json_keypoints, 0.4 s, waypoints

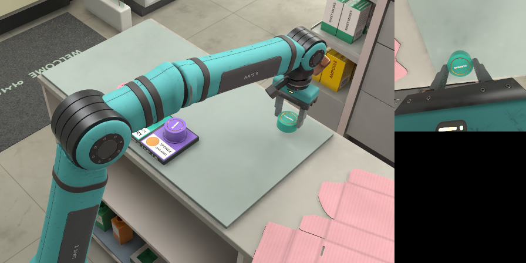R 771 -184 78, 0 0 -100, 0 100 0, 57. Base. Camera -144 -603 1014, 55 44 -72, 64 -77 2
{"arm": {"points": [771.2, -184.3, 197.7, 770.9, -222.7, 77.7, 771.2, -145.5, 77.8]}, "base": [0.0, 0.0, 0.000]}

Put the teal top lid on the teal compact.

{"arm": {"points": [689.6, -56.6, 234.2, 689.5, -91.6, 114.2, 689.6, -21.4, 114.3]}, "base": [-0.2, -0.1, 0.000]}
